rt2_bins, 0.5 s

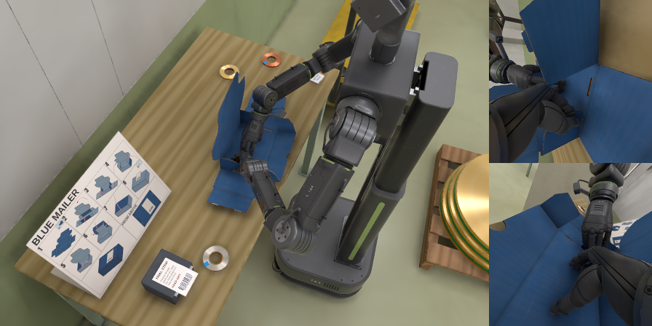R 379 25 14, 0 1 -100, 13 99 1, 70, tips 13 -2 105, 18 80 105, 4 81 105, -11 81 102, -23 81 90. L 409 147 24, 65 6 -76, 7 99 15, 0, tips 13 -33 104, 16 -44 106, 2 -42 103, -10 -39 102, -24 -40 92. Base. Camera 114 932 1328, 18 -52 -83, -94 -33 1

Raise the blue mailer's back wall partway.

0 128 128 128 128 128 128 131 129 145 129 127 118 128 130 124 127 128 128 128 128 128 128 146 129 150 115 132 117 255 127 129 129 128 129 128 128 128 128 128 128 128 128 128 128 128 128 128
